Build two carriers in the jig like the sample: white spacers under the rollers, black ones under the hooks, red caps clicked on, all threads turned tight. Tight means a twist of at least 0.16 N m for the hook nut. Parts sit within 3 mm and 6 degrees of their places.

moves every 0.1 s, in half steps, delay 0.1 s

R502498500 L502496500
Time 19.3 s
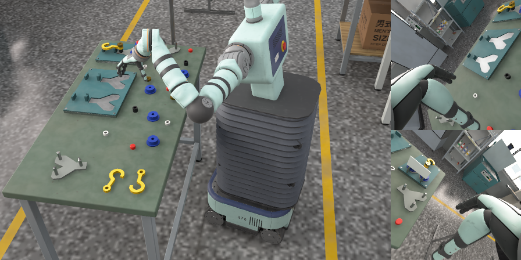C542 R499744761500600500408500539081t513490603i518589604m503590605e591707777 L436738585500600499592500461081t513510603i518411604m503411605e498732528

B500505502
B500516508
L501500494 B499531516
B499544523
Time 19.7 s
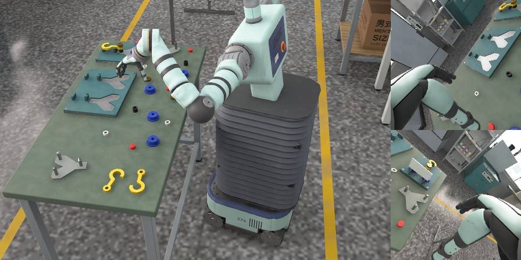C542 R496745757500600499407500537081t513490603i518589604m503590605e588708774 L436737581500600498593499463081t513510603i518411604m503411605e498732525

R497490481 B498552527
B498555528
B498552527
B499544523
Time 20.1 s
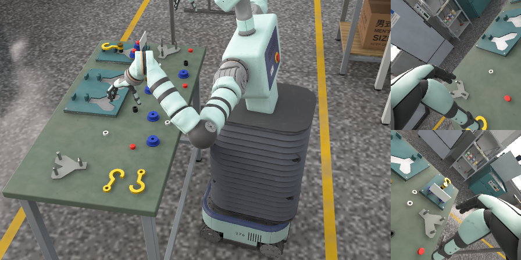C542 R478743726500600500404500529081t513490603i518589604m503590605e570708755 L433739546500600500596499471081t513510603i518411604m503411605e501733499

B499531516
B499516509
hold
hold
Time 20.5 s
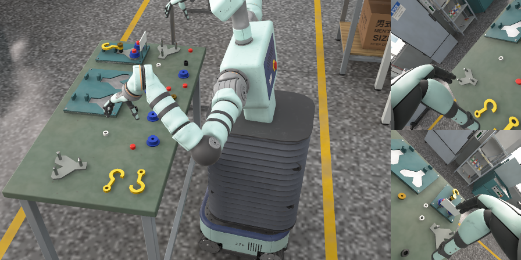C542 R471743712500600500403500525081t513490603i518589604m503590605e561707742 L434739529500600500597500475081t513510603i518411604m503411605e503732483

hold
hold
hold
hold
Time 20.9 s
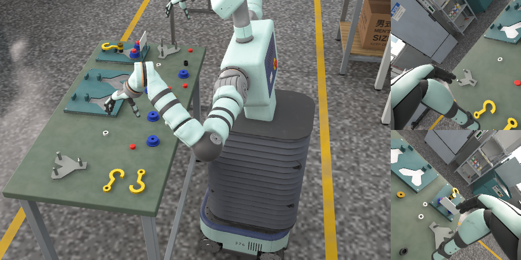C542 R471744714500600500403500525081t513490603i518589604m503590605e560708742 L434738531500600499597499475081t513510603i518411604m503411605e504732483

hold
hold
hold
hold
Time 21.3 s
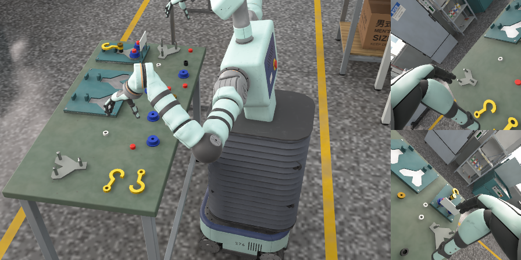C542 R471744713500600500403500525081t513490603i518589604m503590605e560708742 L434738531500600499597500475081t513510603i518411604m503411605e504732483

hold
R499498494496500499500
R495500489488500500500
R492502485480498501500
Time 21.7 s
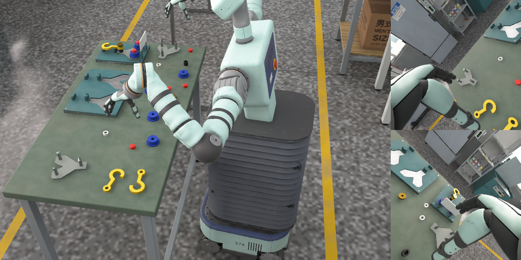C542 R471744712500600497403501525081t513490603i518589604m503590605e560708742 L434738531500600499597500475081t513510603i518411604m503411605e504732483

R489504478473500502500
R484502472465500501500
R477498464455502502500
R471492464447506505500
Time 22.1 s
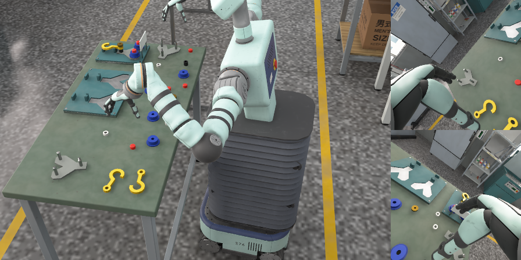C542 R467745706499597474403506524081t513490603i518589604m503590605e558709743 L434738531500600499597500475081t513510603i518411604m503411605e504732483

R464484465441510506500
R458474468432514507500
R451466477426520508500
R441456492420528509500
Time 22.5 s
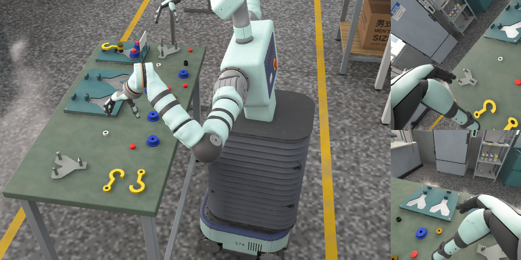C542 R458740697491574433405514528081t513490603i518589604m503590605e555712744 L434738531500600499597500475081t513510603i518411604m503411605e504732483

R431450515414536510500
R423448544408546510500e481520505
R419452578404556507500
R419462602401562502500
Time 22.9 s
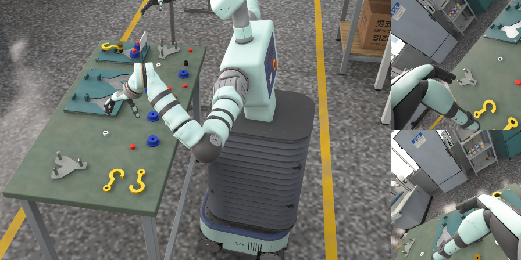C542 R441728702463517409414532540081t513490603i518589604m503590605e551716746 L434738531500600499597500475081t513510603i518411604m503411605e504733483

R428476609397564498500
R440492601390560493500
R449508580383554488500e465526503
R453532562377548481500e458524500
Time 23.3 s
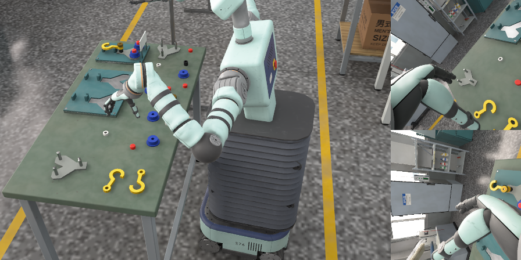C542 R424722726427456447435568534081t513490603i518589604m503590605e545723747 L434738531500600499597500475081t513510603i518411604m503411605e504733483

R461560549377546473500e454526498
R472584539377548467500e456528496
R485598534382548462500e464526497
R499596534386548462500
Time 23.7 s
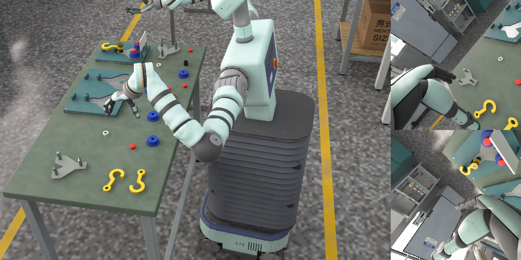C542 R415738740411459523455586477081t513490603i518589604m503590605e537729747 L434738531500600499597500475081t513510603i518411604m503411605e504732483

R513586534390550463500
R526570528392552465500
R535564511396550465500
R535554493400548466500
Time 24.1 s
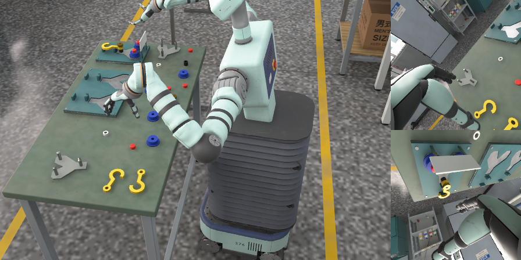C542 R419759748427522564457557431081t513490603i518589604m503590605e532730746 L434738531500600499597500475081t513510603i518411604m503411605e503733483

R534542476404544467500
R533530462408538467500
R531516454414534468500
R529500451421530469500
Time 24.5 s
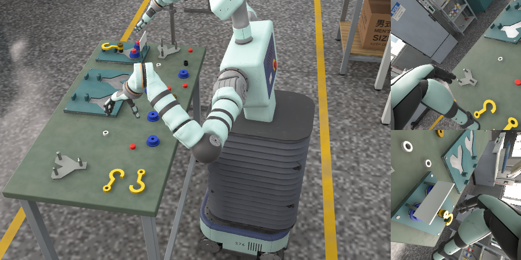C542 R427770741459579545441514421081t513490603i518589604m503590605e530729746 L434738531500600499597499475081t513510603i518411604m503411605e503733483

R528488455429526470500
R534480472439518471500
R542476500457510472500
R549476525475502476500
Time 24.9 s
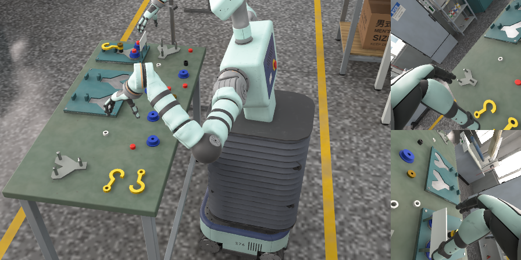C542 R435768733484599505428492431081t513490603i518589604m503590605e529729745 L434738531500600499597500475081t513510603i518411604m503411605e503733483

R549480539490494483500
R545484542500492486500
R539486538503492490500
R530490528503492494500e504504501
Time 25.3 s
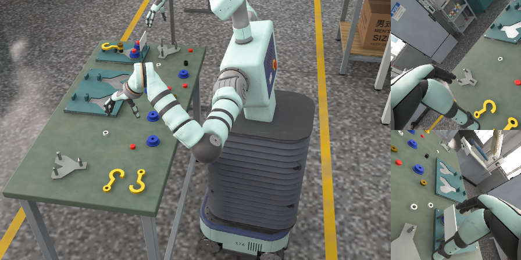C542 R445765740497600498429497429081t513490603i518589604m503590605e532727746 L434738531500600499597500475081t513510603i518411604m503411605e503733483

R523492521503494494500
R514494512
hold
hold
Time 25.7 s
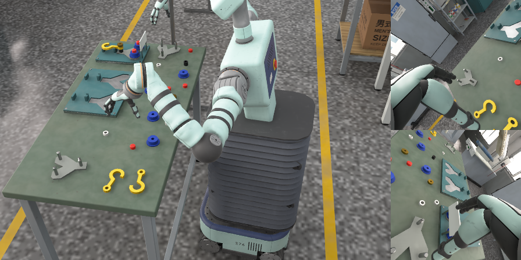C542 R449763744500600500432500427081t513490603i518589604m503590605e533727746 L434738531500600499597499475081t513510603i518411604m503411605e504732483

hold
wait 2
R504494499
hold
hold
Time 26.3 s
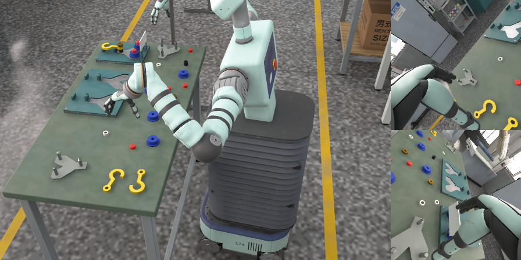C542 R449763744500600500432500427081t513490603i518589604m503590605e533727746 L434738531500600499597500475081t513510603i518411604m503411605e504733483

hold
R504516501t500505501i500495501m500495500
R504538501
R502566500i500495501m500495500
R502588498t500504501m500499500
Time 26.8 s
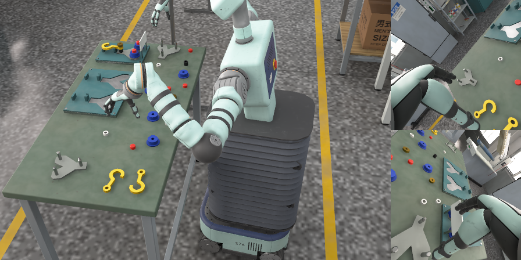C542 R450767744500600500432500427079t513493604i518585605m503586605e534728746 L434738531500600499597500475081t513510603i518411604m503411605e504733483

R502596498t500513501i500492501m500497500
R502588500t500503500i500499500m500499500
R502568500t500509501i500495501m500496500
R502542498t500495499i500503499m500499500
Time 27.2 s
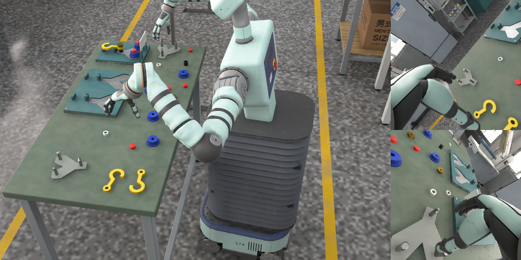C542 R450788744500600500432500427066t513502605i518579606m503583605e534737746 L434738531500600499597500475081t513510603i518411604m503411605e504733483

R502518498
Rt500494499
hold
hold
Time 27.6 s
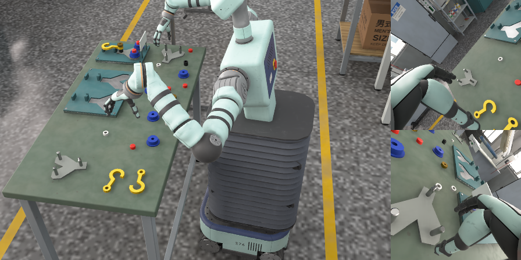C542 R450794744500600500432500427071t513498605i518582605m504582605e533740746 L434738531500600499597500475081t513510603i518411604m503411605e504733483

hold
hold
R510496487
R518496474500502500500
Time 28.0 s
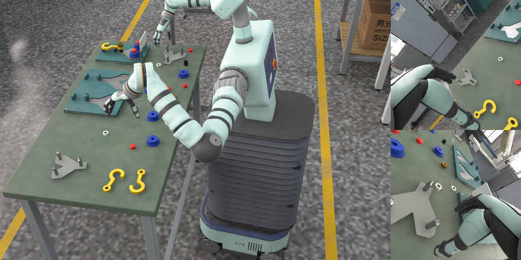C542 R450794744500600500432500427072t513497604i518582605m504582605e533740746 L434738531500600499597500475081t513510603i518411604m503411605e504733483

R528496461500504500500
R531496452500506500500
R526498459
R518498472
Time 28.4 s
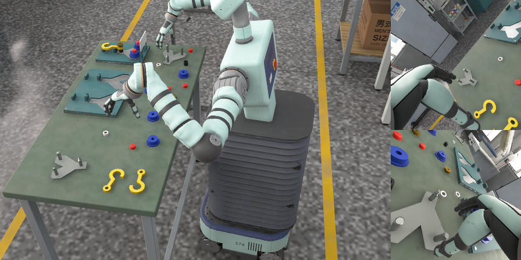C542 R454794736500600500430500429072t513497604i518582605m504582605e540736748 L434738531500600499597500475081t513510603i518411604m503411605e504733483

R510498485
hold
hold
R502496500500502502500
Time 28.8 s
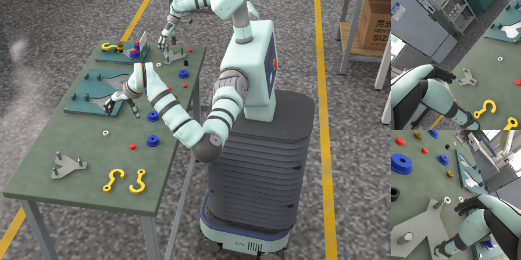C542 R457794733500600500430500429072t513497604i518582605m504582605e542735748 L434738531500600499597499475081t513510603i518411604m503411605e504732483

hold
R502496500500500500500
R502498500
hold
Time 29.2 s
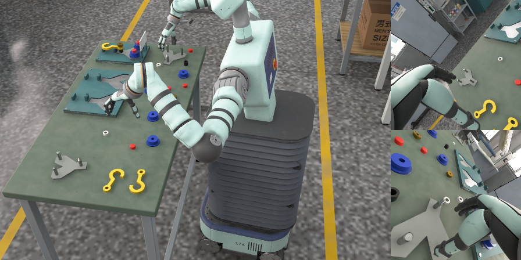C542 R457794733500600500429500429072t513497604i518582605m504582605e542734748 L434738531500600499597500475081t513510603i518411604m503411605e504732483

hold
hold
R505512497
R505530493
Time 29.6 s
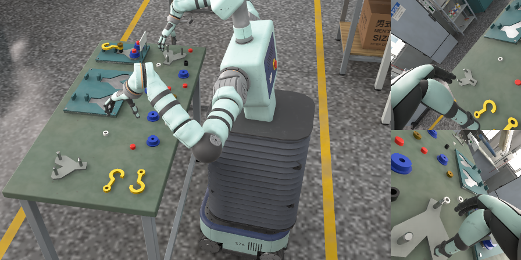C542 R457794733500600500429500429072t513497604i518582605m504582605e542734748 L434738531500600499597500475081t513510603i518411604m503411605e504732483

R505542493e492516499
R505548493
R503540496
R502530498
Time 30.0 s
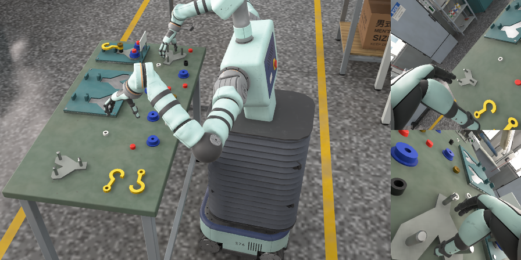C542 R458804731500600500429500429072t513497604i518582605m504582605e542738748 L434738531500600499597500475081t513510603i518411604m503411605e504732483

R502514498
hold
hold
Rt500503500i500497500m500497500
R502500500t500505500i500494500m500495500
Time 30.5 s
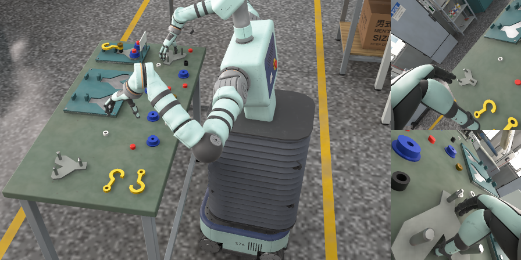C542 R457807731499600500429500429071t513498605i518581605m503582605e541740747 L434738531500600499597500475081t513510603i518411604m503411605e504732483

Rt500505500m500494500
Rt500505500i500494500
Rt500505500i500494500m500494501
Rt500505500i500494500m500495501
Rt500505500i500494500m500495500
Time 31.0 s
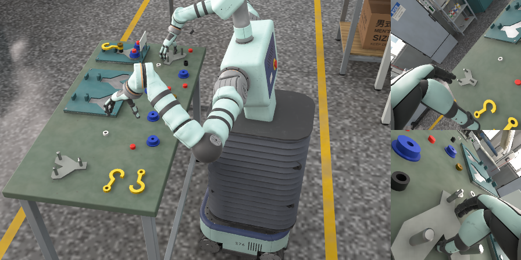C542 R457807731500600500429500429060t513503604i518574605m503577605e541740747 L434738531500600499597500475081t513510603i518411604m503411605e504732483

Rt500505500i500494500m500495500
Rt499500500i500500501m500495500
Ri500501500m500495500
Rm500495500
